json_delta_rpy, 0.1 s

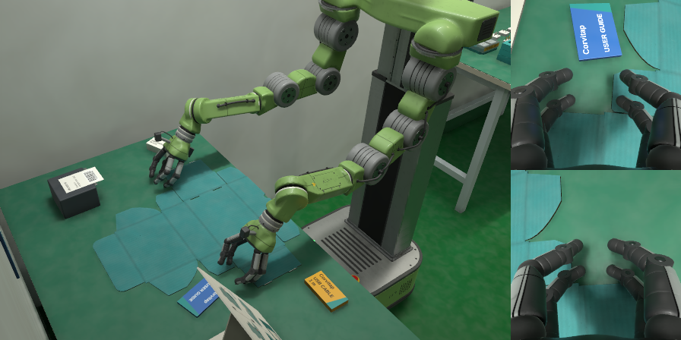R 767 -210 828, 65 4 -76, -10 -99 -14, 28, tips 18 -22 147, 18 22 147, -18 21 146, -18 -22 146. L 772 240 830, 65 -5 -76, 8 -99 13, 55, tips 18 35 147, 18 -35 147, -18 -35 146, -18 35 147. Base. Camera 1217 971 1830, -45 -65 -62, -83 56 1

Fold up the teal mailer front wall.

{"right": {"position": {"x": -3.9, "y": -1.4, "z": -0.6}}, "left": {"position": {"x": -7.5, "y": -1.6, "z": 0.1}, "rotation": {"roll": -0.3, "pitch": 0.0, "yaw": 0.5}}}
